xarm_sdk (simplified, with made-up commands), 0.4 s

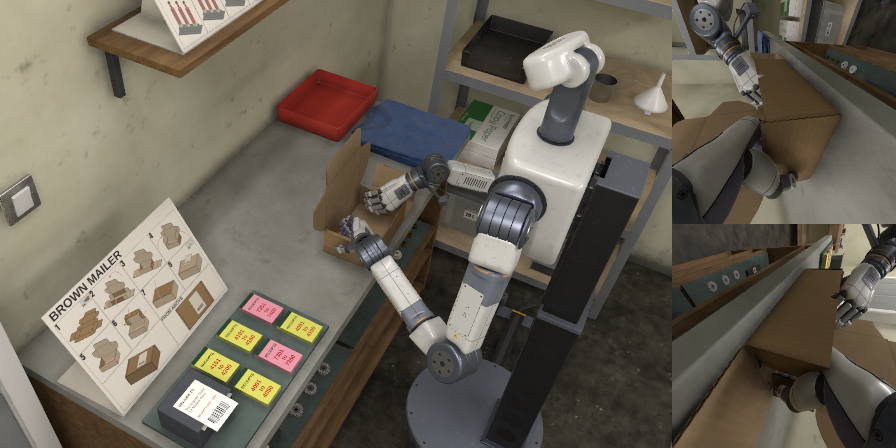R 492 -102 25, 76 -10 -64, 6 99 -8, 0, tips 14 41 123, 22 55 124, 4 55 125, -12 53 121, -27 55 109. L 485 106 49, 75 -4 -66, 1 100 -5, 33, tips 15 -24 124, 20 -70 124, 4 -73 124, -13 -72 122, -28 -74 110. Base. Camera -47 1266 1346, 31 -65 -69, -88 -48 5
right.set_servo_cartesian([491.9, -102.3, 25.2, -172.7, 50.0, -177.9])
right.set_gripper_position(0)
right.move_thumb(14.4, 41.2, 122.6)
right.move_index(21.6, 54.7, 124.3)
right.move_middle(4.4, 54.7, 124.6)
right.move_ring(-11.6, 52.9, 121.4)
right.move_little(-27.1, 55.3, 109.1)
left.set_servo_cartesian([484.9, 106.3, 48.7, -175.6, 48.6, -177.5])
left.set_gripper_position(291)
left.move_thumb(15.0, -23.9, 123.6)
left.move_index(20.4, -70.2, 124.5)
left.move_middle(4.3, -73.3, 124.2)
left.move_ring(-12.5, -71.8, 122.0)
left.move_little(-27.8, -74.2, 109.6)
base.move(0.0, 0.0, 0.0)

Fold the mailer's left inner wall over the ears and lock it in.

right.set_servo_cartesian([492.3, -102.6, 24.1, -172.7, 50.2, -177.8])
right.set_gripper_position(5)
right.move_thumb(15.3, 55.3, 116.6)
right.move_index(20.6, 44.8, 120.3)
right.move_middle(4.4, 51.5, 122.6)
right.move_ring(-12.6, 51.6, 120.3)
right.move_little(-27.0, 55.2, 109.0)
left.set_servo_cartesian([488.8, 115.5, 40.5, -184.8, 51.2, -177.8])
left.set_gripper_position(0)
left.move_thumb(17.9, -53.4, 114.1)
left.move_index(20.5, -52.3, 120.0)
left.move_middle(4.3, -61.5, 122.5)
left.move_ring(-12.5, -65.0, 122.0)
left.move_little(-27.8, -66.9, 109.6)
